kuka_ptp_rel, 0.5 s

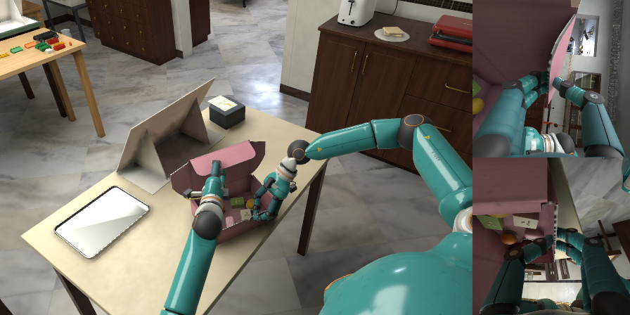R joints 105 57 -95 89 -55 42 36, 546 -49 65, 0 58 -82, -100 0 0, 0, tips 0 -3 143, 12 10 145, -12 12 145. L joints 54 30 -26 103 -163 30 27, 661 19 199, 82 -57 -6, 8 0 100, 0, tips 0 9 143, 12 -4 143, -12 -7 147. Torso joints 415. Base. Camera -41 373 897, 66 -39 -64, -50 -86 1

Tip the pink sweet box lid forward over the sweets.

R: PTP_REL {A1 0.01, A2 0.03, A3 -0.02, A4 0.08, A5 -0.04, A6 -0.05, A7 0.06}
L: PTP_REL {A1 -0.36, A2 -0.46, A3 0.32, A4 -0.09, A5 -0.12, A6 -0.40, A7 -0.65}
L: GRIP(17.7)
L: SET_thumb({thumb_x 0.0, thumb_y 24.4, thumb_z 6.3})
L: SET_index({index_x 0.0, index_y -17.8, index_z 3.9})
L: SET_middle({middle_x 0.0, middle_y -27.7, middle_z 6.2})
